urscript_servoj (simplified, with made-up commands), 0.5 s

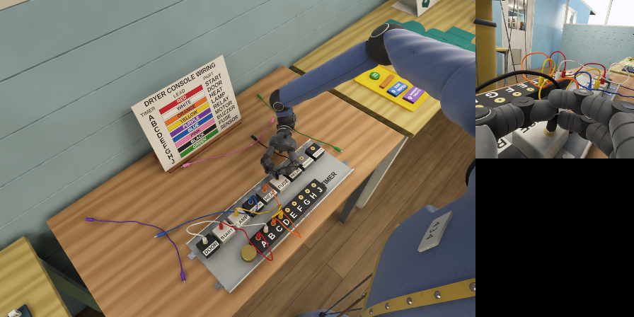R joints 55 59 -101 73 -68 79 64, 514 -387 72, -30 95 -8, 95 31 7, 0, tips 0 -10 157, 15 2 156, -15 14 162. Torso joints 894. Base. Camera 307 243 1031, 31 -52 -80, -87 -49 -2
servoj([0.9547, 1.0222, -1.7571, 1.2655, -1.1807, 1.3717, 1.1135])
rq_move(255)
set_thumb([0.000, -0.010, 0.157])
set_index([0.015, 0.002, 0.156])
set_middle([-0.015, 0.014, 0.162])
set_torso([0.894])
set_base([0.000, 0.000, 0.0000])

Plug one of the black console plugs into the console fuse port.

servoj([0.9564, 1.0050, -1.7805, 1.2416, -1.1761, 1.3852, 1.0999])
rq_move(254)
set_thumb([0.000, 0.000, 0.151])
set_index([0.015, -0.002, 0.154])
set_middle([-0.015, -0.002, 0.153])
set_base([0.000, 0.000, -0.0001])
